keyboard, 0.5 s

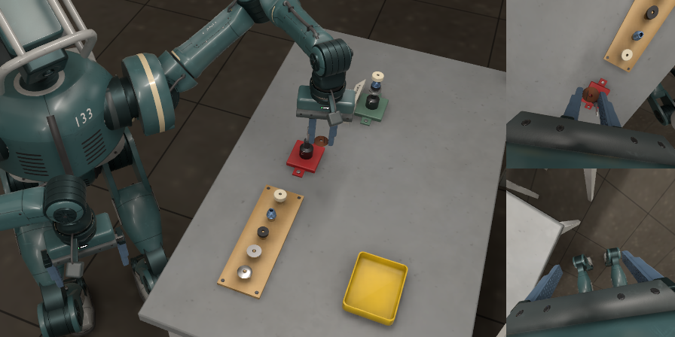R -292 956 581, 0 100 0, -92 0 -38, 110. L 148 911 872, 1 100 -2, -99 1 15, 29. Base. Camera 1046, 0 76 65, 100 0 0

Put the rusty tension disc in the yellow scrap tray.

L> d36 f17 s113 k4 q23 l1 x28
